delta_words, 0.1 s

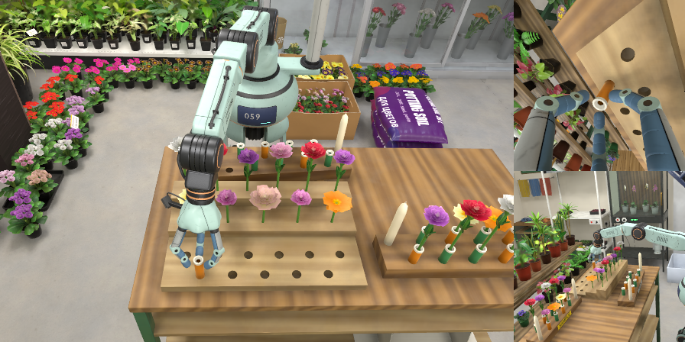R -107 733 488, -6 93 -36, 85 23 46, 35, tips 0 -26 146, 22 12 146, -22 12 146. Base. Camera 820, 2 69 73, 100 -3 0

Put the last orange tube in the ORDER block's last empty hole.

R down 11 tipaway 0 close 8t500505500i496498500m504498500 B500500500
